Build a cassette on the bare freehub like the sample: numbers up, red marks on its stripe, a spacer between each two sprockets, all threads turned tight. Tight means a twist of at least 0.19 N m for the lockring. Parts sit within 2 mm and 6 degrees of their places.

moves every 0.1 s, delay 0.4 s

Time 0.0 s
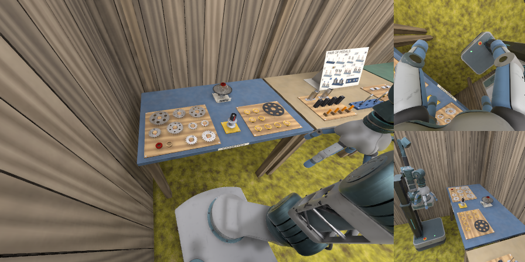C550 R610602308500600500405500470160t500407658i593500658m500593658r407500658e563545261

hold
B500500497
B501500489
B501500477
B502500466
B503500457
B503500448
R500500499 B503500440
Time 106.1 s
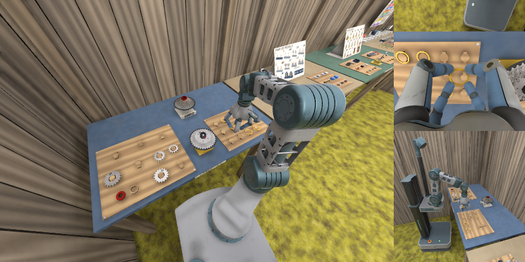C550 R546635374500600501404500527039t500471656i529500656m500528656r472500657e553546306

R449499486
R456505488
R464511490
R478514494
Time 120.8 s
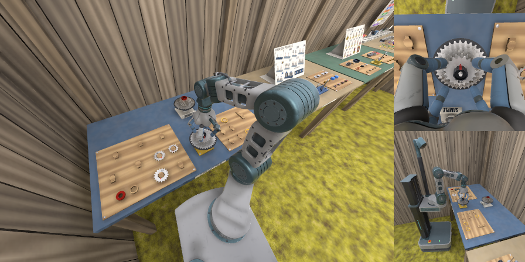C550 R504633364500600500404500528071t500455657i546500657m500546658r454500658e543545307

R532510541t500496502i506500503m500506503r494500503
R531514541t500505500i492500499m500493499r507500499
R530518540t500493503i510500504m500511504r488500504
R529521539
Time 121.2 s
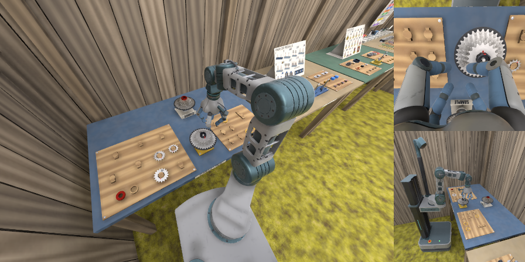C550 R515628378500600499404500527045t500466655i530500654m500530654r470500654e542546313

R527525537
R525529534501499500500
R521534528m500502501
R516536522
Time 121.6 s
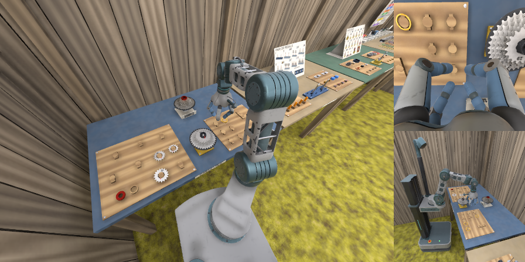C550 R528634395500600499404500527040t500468656i528500655m500528655r473500655e542549327

R508529513i501500500
R502520505
R500511500
hold
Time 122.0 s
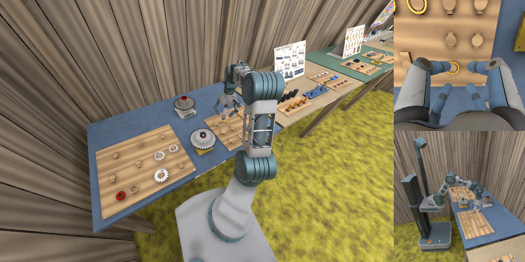C550 R539646409500600499404500527053t500463657i536500657m500536657r463500657e544557342

hold
hold
R499505500
R500510500
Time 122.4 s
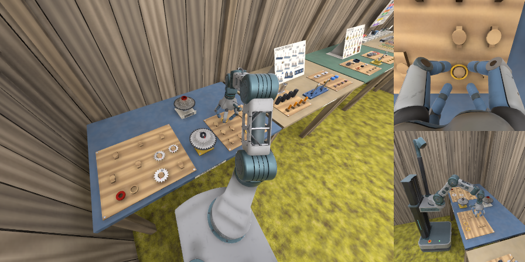C550 R542655413500600499404500527054t500463657i537500657m500537658r463500657e545561347

R500513500
R500512500
R500508500
hold
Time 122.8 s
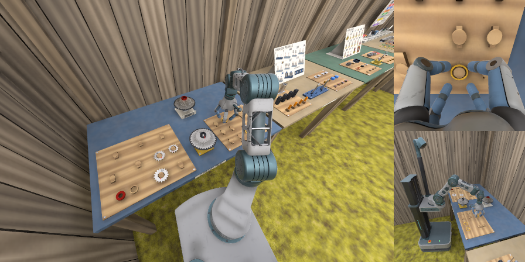C550 R542656413500600500404500527054t500463657i537500657m500537658r463500657e545561348

hold
Rt500506500i495500500m500494500r505500500
Rt500512500i489500500m500488500r511500500
Rt500508500i492500500m500492500r508500500
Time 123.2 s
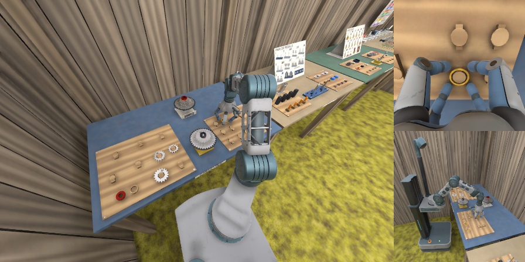C550 R542661413500600500404500527054t500463657i537500657m500537658r463500657e545562349

Rt500503499i494500499m500494498r505500499
R500499500t500503498i494500498m500492497r506500498
R500492500t500505498i493500498m500491497r507500498
R500483500
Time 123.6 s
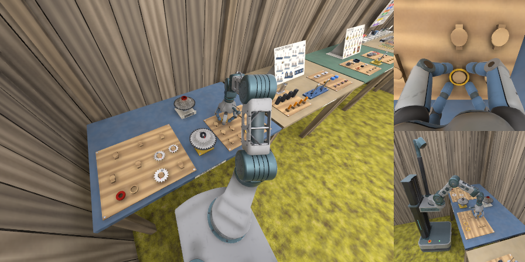C550 R542661413500600500404500527040t500471658i530500657m500530658r470500657e545562349

R499471499m500493498
R497462496e502489485
R489459487e500485477
R482461476
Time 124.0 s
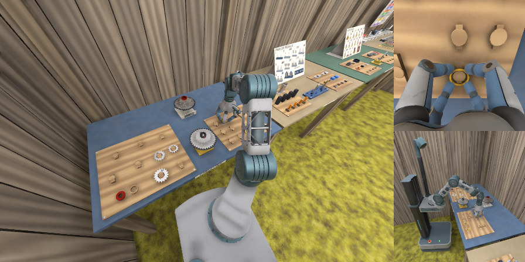C550 R542659413500600500404500527037t500472657i528500657m500528657r472500657e545562348

R474468467
R471474462
R469480459
R468484458
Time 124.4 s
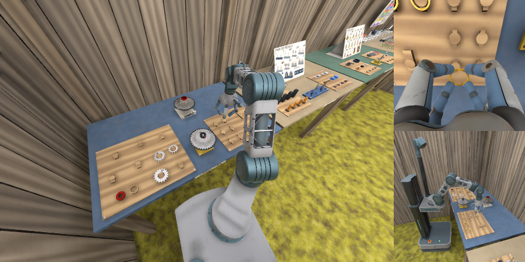C550 R538643409500600500404500527037t500472657i528500657m500528658r472500657e544557342

R467488457
R467491457
R466495456
R466499457
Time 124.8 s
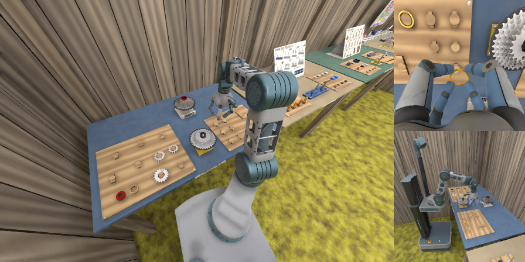C550 R526632392500600501404500527037t500472657i528500657m500528658r472500657e542549326

R469505461
R475511467
R484515480
R493515491
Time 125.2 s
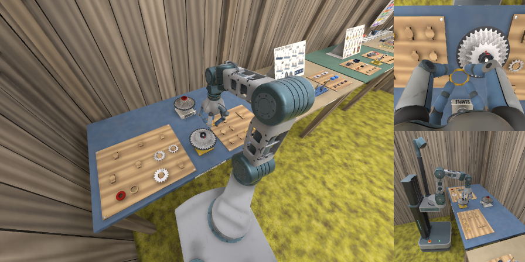C550 R512629374500600501404500527037t500472657i528500657m500528658r472500657e542546312

R498509498
R500503500
hold
hold
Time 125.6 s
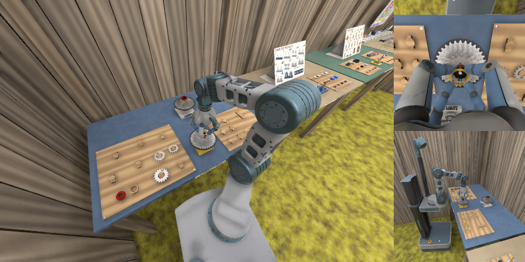C550 R503634362500600500404500527037t500472657i528500657m500528658r472500657e543545306

hold
R500502500
R500503500i493499497m500492497r507499497
R501504500
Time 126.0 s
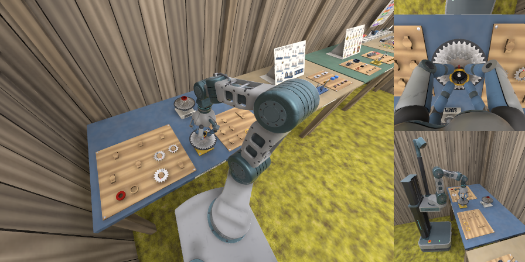C550 R503635362500600500404500527037t500472657i528500657m500528658r472500657e542545307

R501504500
hold
hold
hold
R500501500
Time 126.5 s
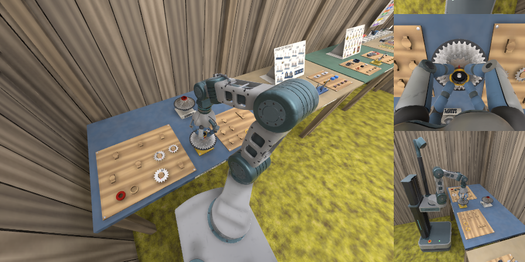C550 R503636362500600500404500527037t500472657i528500657m500528658r472500657e542545307

R500502500
hold
hold
hold
Rt500502500i497500499m500496499r503500499
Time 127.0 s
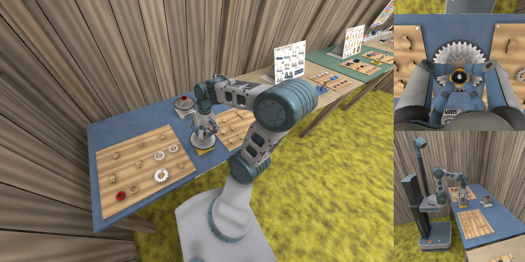C550 R503637362500600500404500527037t500472657i528500657m500528657r472500657e542545308

Rt500499500i501500500m500499500r501500500
Rt500498500i502500500m500502500r498500500
Rt500496500i504500500m500504500r496500500
Rt500493500i507500500m500508500r492500500
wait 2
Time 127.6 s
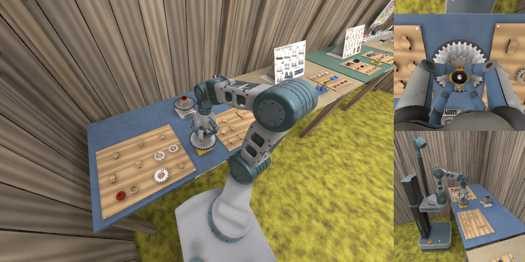C550 R503637362500600500404500527038t500471658i529500657m500529658r471500657e542545308

hold
hold
hold
R499492499500501500500t500488500i512500500m500511499r489500500
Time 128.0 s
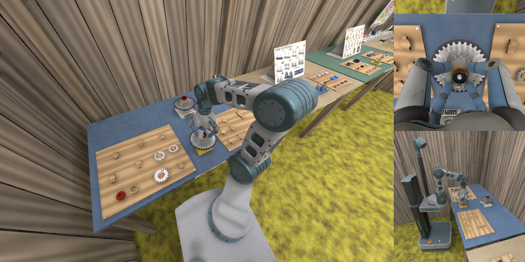C550 R503637362500600500404500527051t500465657i535500657m500535658r465500657e542545308

R498484498500502500500t500486500i514500500m500514499r486500500
R491480493500504500500
R483480486500506500500m500506500
R472487476500508500500
R463496468500510500500
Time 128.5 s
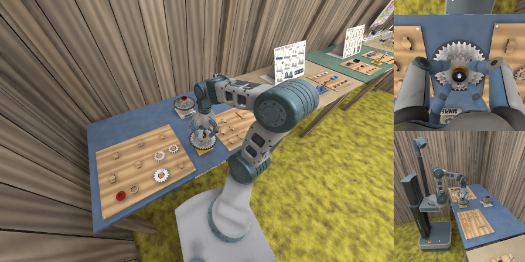C550 R503635362500600500404500527065t500457658i542500658m500542658r458500658e542545307

R460505465500511500500
R459510466500511500500
R460514466499511500500
R460517466499511501500
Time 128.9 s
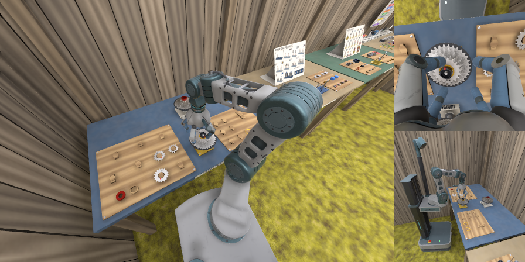C550 R494628354500600500407500537082t500450658i550500658m500551657r449500657e543546304

R462520466499511501500
R462521467499511501500
R463523468499511500500
R464526469500511500500
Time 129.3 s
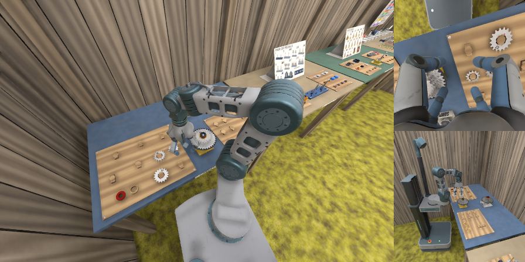C550 R476633339501600501415500552082t500450658i551500658m500551657r449500657e538546306

R467529472500511501500e461501506
R472529476500510501500
R483525485499507501500
R491519493499503501500
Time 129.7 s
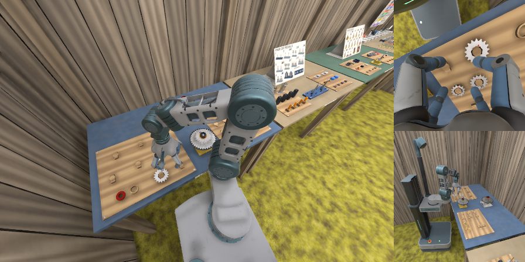C550 R460643325501600500425501566082t500450658i551500658m500551657r449500657e525546310

R498511499
R501503500500500501500
R500500500
hold
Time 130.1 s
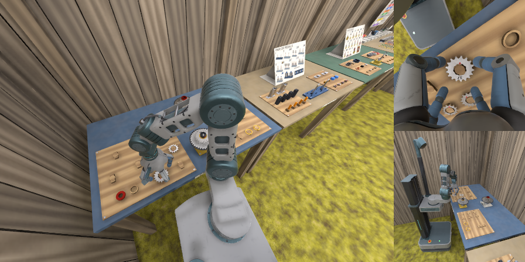C550 R450654316501600500434500575082t500450658i551500658m500551657r449500657e509546312

R500501501
R501505500
R501510499
R501512499
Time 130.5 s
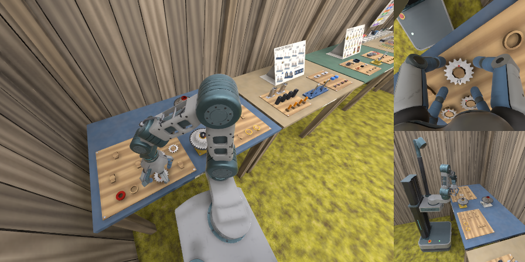C550 R450656316500600500434500575082t500450658i551500658m500551657r449500657e507546312

R500511500
R500507501
hold
R500500500
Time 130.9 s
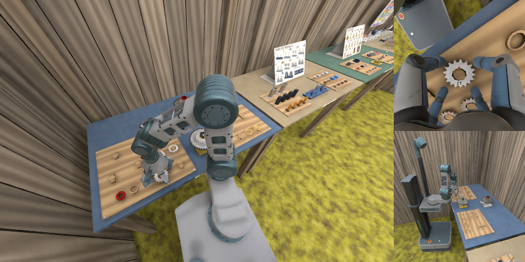C550 R450659316500600500434500575082t500450658i551500658m500551657r449500657e505547312

hold
Rt500506500i494500500m500494500r506500500
Rt500501500i498500500m500498500r502500500
Rt500505499i493500499m500493499r507500499
Rt500506498i491500498m500491498r509500498
R500499500t500506499
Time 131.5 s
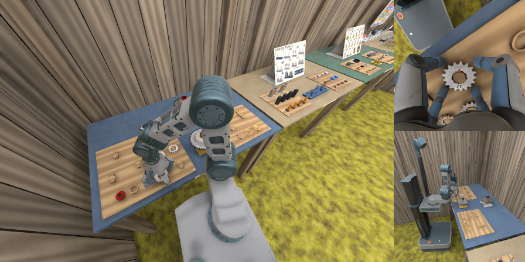C550 R450661316500600500434500575082t500450657i551500657m500551657r449500657e503547312

R500492500t500505500i493500499m500493499r507500499
R500484500
R501473500
R503464502500498500500
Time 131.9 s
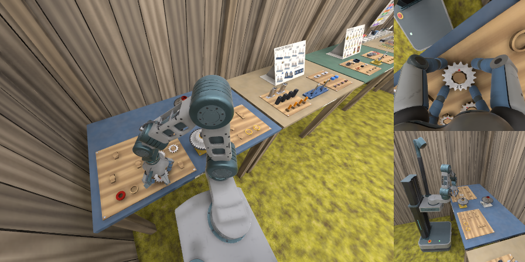C550 R450661316500600500434500575070t500455657i544500657m500544657r455500657e503547312

R511462509500494500500
R520464517500491500500
R528469525500490499500
R533474530500490499500
